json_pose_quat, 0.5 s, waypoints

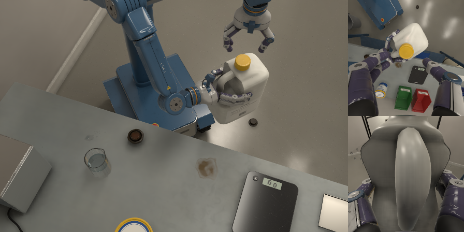R 619 114 1068, 0 98 -19, 100 1 6, 112, tips 0 -66 144, 12 63 146, -12 61 146. L 621 121 1250, -3 0 -100, 57 82 -2, 71, tips 0 45 145, 12 -43 146, -12 -43 146. Camera 1166 -308 2036, -47 17 -87, 41 91 -5
{"right": {"position": [0.619, 0.114, 1.068], "rotation": [0.434, -0.528, -0.563, -0.464], "gripper": 0.112, "thumb": [0.000, -0.066, 0.144], "index": [0.012, 0.063, 0.146], "middle": [-0.012, 0.061, 0.146]}, "left": {"position": [0.621, 0.121, 1.250], "rotation": [0.016, -0.301, -0.954, 0.004], "gripper": 0.071, "thumb": [0.000, 0.045, 0.145], "index": [0.012, -0.043, 0.146], "middle": [-0.012, -0.043, 0.146]}}

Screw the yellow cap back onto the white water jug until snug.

{"right": {"position": [0.620, 0.106, 1.073], "rotation": [0.428, -0.533, -0.555, -0.473], "gripper": 0.097, "thumb": [0.000, -0.020, 0.143], "index": [0.012, 0.027, 0.147], "middle": [-0.012, 0.023, 0.145]}, "left": {"position": [0.619, 0.121, 1.251], "rotation": [0.017, -0.301, -0.953, 0.004], "gripper": 0.070, "thumb": [0.000, 0.044, 0.145], "index": [0.012, -0.043, 0.147], "middle": [-0.012, -0.043, 0.147]}}
